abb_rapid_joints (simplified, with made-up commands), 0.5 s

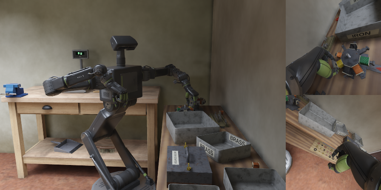R joints 91 95 -68 132 101 -72 10, 338 -311 214, -1 0 -100, 87 50 -1, 13, tips 15 27 124, 15 67 126, 7 43 74, -10 40 66, -21 39 60. L joints 83 90 -88 129 66 -55 39, 397 331 95, -1 -2 -100, -99 15 0, 14, tips 16 -27 124, 17 -67 125, 7 -45 63, -10 -43 56, -22 -42 51. Torso joints 372. Base. Camera 1338 -1224 562, -66 72 -21, 74 67 -2
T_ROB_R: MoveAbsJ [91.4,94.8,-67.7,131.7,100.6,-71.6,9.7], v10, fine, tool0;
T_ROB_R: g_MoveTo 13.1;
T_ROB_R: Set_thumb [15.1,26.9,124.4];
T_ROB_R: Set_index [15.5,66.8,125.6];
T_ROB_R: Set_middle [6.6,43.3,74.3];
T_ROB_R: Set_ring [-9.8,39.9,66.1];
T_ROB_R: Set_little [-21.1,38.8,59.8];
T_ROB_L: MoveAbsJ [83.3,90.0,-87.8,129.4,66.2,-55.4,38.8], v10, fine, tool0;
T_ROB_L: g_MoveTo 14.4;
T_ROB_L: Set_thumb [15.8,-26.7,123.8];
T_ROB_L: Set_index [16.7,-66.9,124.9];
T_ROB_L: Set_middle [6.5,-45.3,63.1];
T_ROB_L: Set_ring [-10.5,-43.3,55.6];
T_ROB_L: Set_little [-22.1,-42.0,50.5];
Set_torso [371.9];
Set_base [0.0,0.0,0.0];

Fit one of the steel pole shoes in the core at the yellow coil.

T_ROB_R: MoveAbsJ [91.4,94.8,-67.7,131.8,100.7,-71.6,9.7], v10, fine, tool0;
T_ROB_R: g_MoveTo 13.0;
T_ROB_R: Set_thumb [15.3,26.8,124.4];
T_ROB_R: Set_index [15.9,66.5,125.6];
T_ROB_R: Set_middle [6.6,43.3,74.0];
T_ROB_R: Set_ring [-9.9,39.9,66.1];
T_ROB_R: Set_little [-21.6,38.6,59.8];
T_ROB_L: MoveAbsJ [83.4,90.0,-87.6,129.5,66.5,-55.7,38.7], v10, fine, tool0;
T_ROB_L: g_MoveTo 22.1;
T_ROB_L: Set_thumb [15.6,-21.2,124.1];
T_ROB_L: Set_index [15.2,-72.0,125.3];
T_ROB_L: Set_middle [6.6,-44.5,62.8];
T_ROB_L: Set_ring [-10.3,-42.8,55.8];
T_ROB_L: Set_little [-21.7,-41.9,50.5];
